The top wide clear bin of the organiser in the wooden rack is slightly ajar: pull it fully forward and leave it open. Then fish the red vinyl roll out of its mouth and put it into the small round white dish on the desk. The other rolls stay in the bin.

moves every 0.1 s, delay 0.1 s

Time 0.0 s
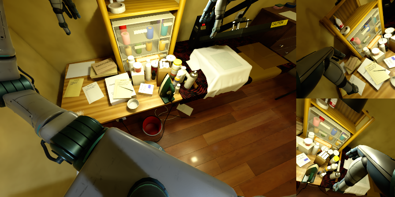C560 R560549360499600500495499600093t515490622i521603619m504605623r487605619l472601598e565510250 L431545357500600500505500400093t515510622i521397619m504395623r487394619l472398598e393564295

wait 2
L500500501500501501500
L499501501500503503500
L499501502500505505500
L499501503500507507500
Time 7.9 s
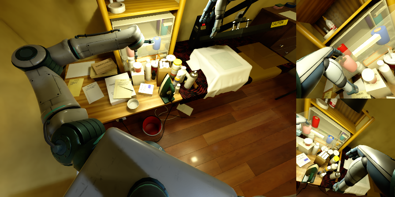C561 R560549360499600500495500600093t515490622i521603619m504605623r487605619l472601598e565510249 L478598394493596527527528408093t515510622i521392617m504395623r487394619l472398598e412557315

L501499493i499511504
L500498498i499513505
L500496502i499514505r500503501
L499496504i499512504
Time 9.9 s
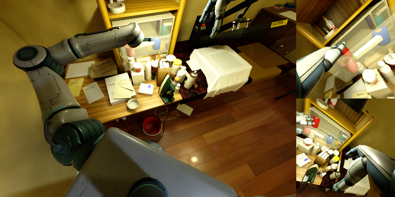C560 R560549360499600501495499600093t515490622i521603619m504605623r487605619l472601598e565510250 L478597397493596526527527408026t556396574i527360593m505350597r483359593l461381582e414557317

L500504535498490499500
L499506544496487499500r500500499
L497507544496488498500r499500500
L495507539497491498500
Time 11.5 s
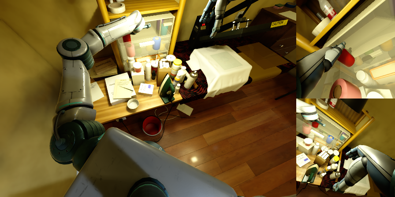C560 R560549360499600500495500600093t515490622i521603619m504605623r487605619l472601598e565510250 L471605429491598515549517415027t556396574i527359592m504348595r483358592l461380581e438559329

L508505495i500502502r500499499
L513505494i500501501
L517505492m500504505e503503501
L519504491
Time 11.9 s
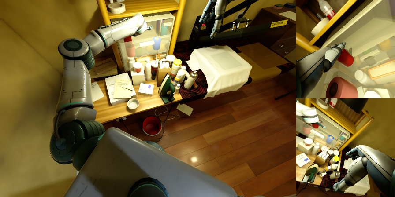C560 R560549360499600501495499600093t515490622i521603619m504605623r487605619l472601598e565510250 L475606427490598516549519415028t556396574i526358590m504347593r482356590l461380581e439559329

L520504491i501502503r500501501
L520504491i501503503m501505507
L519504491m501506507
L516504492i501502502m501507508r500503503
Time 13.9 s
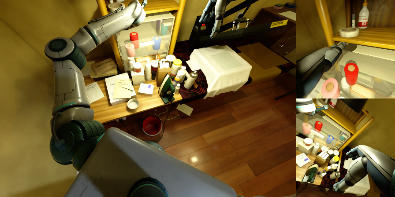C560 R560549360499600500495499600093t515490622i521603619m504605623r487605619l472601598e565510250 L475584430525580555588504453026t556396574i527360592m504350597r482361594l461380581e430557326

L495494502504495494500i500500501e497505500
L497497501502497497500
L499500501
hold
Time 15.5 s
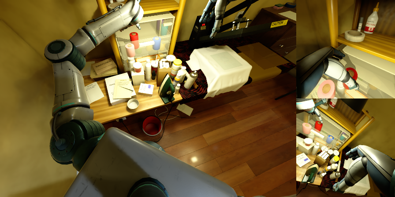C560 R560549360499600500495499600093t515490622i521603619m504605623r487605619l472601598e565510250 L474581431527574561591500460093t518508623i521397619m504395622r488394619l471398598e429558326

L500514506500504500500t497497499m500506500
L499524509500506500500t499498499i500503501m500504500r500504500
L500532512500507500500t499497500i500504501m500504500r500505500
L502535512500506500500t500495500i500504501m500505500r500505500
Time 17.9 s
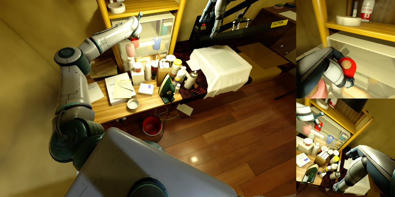C560 R560549360499600500495500600093t515490622i521603619m504605623r487605619l472601598e565510250 L475596436533575558587500450054t515489622i520420623m504419623r487422619l471400599e429563326

L497454486500499500500l500499500e492486494
L496451484e493485494
L495451482500499500500e492484493
L495457477500498500500l500501500
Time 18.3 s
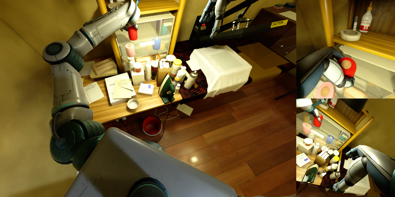C560 R560549360499600500495500600093t515490622i521603619m504605623r487605619l472601598e565510250 L474576430533574558587500451054t516489622i521420623m504419623r487422619l471399599e426556324

L495466471500496500500
L495477463500494500500
L496488457500493500500
L495496452500492500500
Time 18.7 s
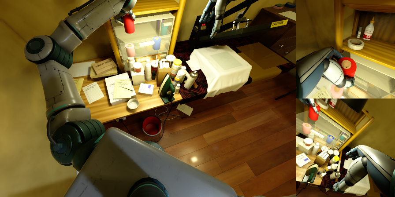C560 R560549360499600500495500600093t515490622i521603619m504605623r487605619l472601598e565510250 L471564416529574561590500457054t516489622i521420623m504419623r487422619l471401599e419552319

L495502449499491500500
L496509452499492500500
L497517457500493501500
L499528462499494501500e488508493
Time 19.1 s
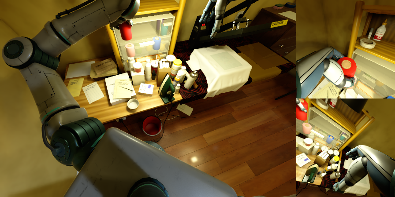C560 R560549360499600500495500600093t515490622i521603619m504605623r487605619l472601598e565510250 L469566395522574564595500468054t516489622i521420623m504419623r487422619l471401599e411551313

L500536467499495500500e491512496
L501542470499496500500
L501546471500496500500
L501546472500496500500
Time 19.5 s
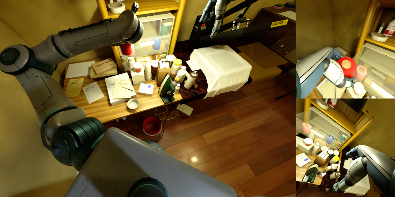C560 R560549360499600500495500600093t515490622i521603619m504605623r487605619l472601598e565510250 L469582380517574565597500475054t516489622i521420623m504419623r487422619l471401599e407556311

L501546472499496500500
L501546472499496500500
L502545472500497501500
L502545472500497501500
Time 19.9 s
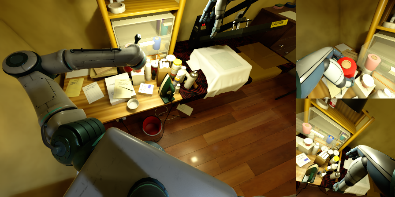C560 R560549360499600500495500600093t515490622i521603619m504605623r487605619l472601598e565510250 L470602367513574566598500481054t516489622i521420623m504419623r487422619l471401599e407560312

L501545471499496500500e508511509
L502545471499496500500
L502545472500497500500
L502545474500497500500
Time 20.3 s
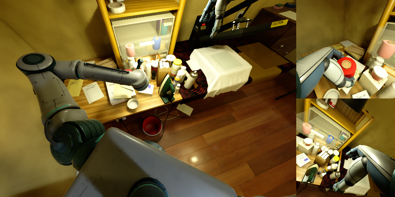C560 R560548360499600500495500600093t515490622i521603619m504605623r487605619l472601598e565510250 L470622355509574567599500486054t516489622i521420623m504419623r487422619l471401599e412564317

L501544477499497500500
L501544481499498500500
L501543484500498500500
L501537489
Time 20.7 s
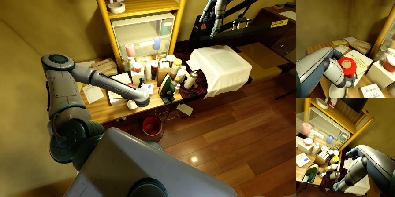C560 R560548360499600500495500600093t515490622i521603619m504605623r487605619l472601598e565510250 L470642345506574567600500490054t516489622i521420623m504419623r487422619l471401599e421572323

L501530493499499499500e509521503
L500522495e503517500
L500513496e503510500
L500506498e502504500
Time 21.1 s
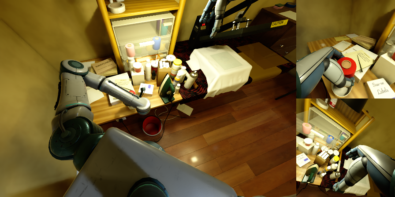C560 R560549360499600500495500600093t515490622i521603619m504605623r487605619l472601598e565510250 L470654342505574567600500492054t516489622i521420623m504419623r487422619l471401599e424579325

Le499502499
hold
hold
L500505499
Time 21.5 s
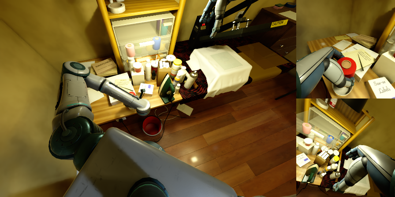C560 R560549360499600500495500600093t515490622i521603619m504605623r487605619l472601598e565510250 L470655342506574567600500492054t516489622i521420623m504419623r487422619l471401599e424579324

L500512497
L500520497
L499525497
L500526497t500475494m500511498r501503500l500499500
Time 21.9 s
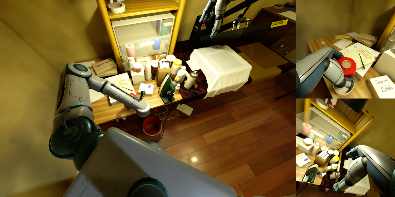C560 R560549360499600500495499600093t515490622i521603619m504605623r487605619l472601598e565510250 L470661341505574567600500492054t516489622i521420623m504419623r487422619l471401599e426584325

L500525498
L500520499
L500516500
L500512500
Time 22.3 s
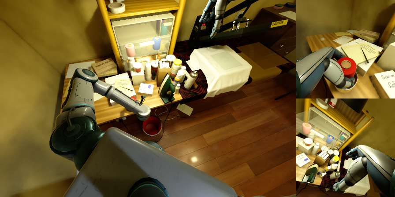C560 R560549360499600500495500600093t515490622i521603619m504605623r487605619l472601598e565510250 L470672341505574567600500492054t515488622i521420623m504419623r488422619l471400599e429590325

L500510499
L500507499
L500505499
L500505500
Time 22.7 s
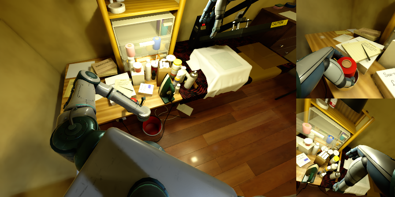C560 R560549360499600501495499600093t515490622i521603619m504605623r487605619l472601598e565510250 L470675341505574567600500492053t517488622i522419623m504419623r488422619l471400599e430592325

hold
Lt497476495i499511500
hold
Lt497482497i499509500m500509499r500503500
Lt499494500i500503500m500503500r500501500
L500504500t500501500i500499500m500499500r500499500
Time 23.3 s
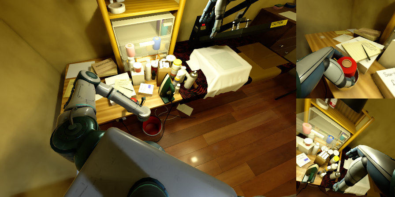C560 R560549360499600501495499600093t515490622i521603619m504605623r487605619l472601598e565510250 L470675341505574567600500492055t518488622i522419623m504418623r488421619l471400599e430592325

L500503500t500503500i500497500m500497500r500497500
L500500500t499504500i500495500m500495500r500494500
Lt498516500i500483497m500483500r500480500l500499499
L500498500t498520500i499476494m500480500r500473499
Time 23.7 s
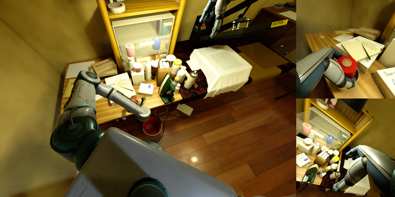C560 R560549360499600500495499600093t515490622i521603619m504605623r487605619l472601598e565510250 L470675341505574567600500492069t517495622i522411623m504411623r488415620l471400599e430592324

L499494500t498515499i499477492m500483499r499475498
L499489500i499485493r499484497
L500480500t499501500i499495498m500497500e492489500
L500471500i500505502r500502501
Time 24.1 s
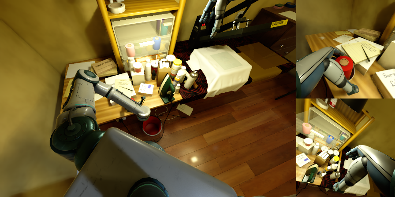C560 R560549360499600500495500600093t515490622i521603619m504605623r487605619l472601598e565510250 L470670341506575566600500492093t515510622i521387615m504395622r487389617l471399598e428589324

L500464501i500508503r500505502
L500460501i500507503r500505502
L500458501
L500460500
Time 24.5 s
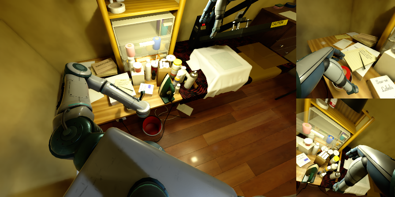C560 R560549360499600500495500600093t515490622i521603619m504605623r487605619l472601598e565510250 L470653341506575566600499491093t515510622i521395619m504394623r487394619l471399598e424578324

L499470500
L499480501501499501500
L500491501
hold
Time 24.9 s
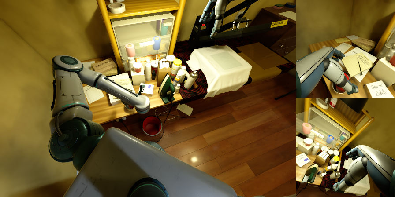C560 R560549360499600500495499600093t515490622i521603619m504605623r487605619l472601598e565510250 L470644341505574567600500492093t515510622i521396619m504394623r487394619l471399598e422571324

hold
hold
hold
hold
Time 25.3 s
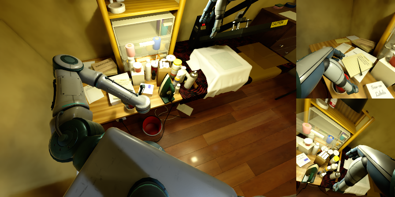C560 R560549360499600500495499600093t515490622i521603619m504605623r487605619l472601598e565510250 L470644341505574567600500492093t515510622i521396619m504394623r487394619l471399598e423571324

hold
hold
hold
hold
